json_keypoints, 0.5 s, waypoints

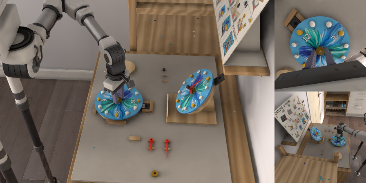R 560 76 61, 1 0 -100, -56 -83 0, 29. Base. Camera 658 -942 1089, -1 72 -70, 100 1 -1
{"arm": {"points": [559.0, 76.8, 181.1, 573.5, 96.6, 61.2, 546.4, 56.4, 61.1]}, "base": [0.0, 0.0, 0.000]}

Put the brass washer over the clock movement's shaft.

{"arm": {"points": [558.7, 77.5, 175.3, 576.8, 101.8, 55.3, 543.0, 51.5, 55.3]}, "base": [0.3, 0.2, 0.000]}
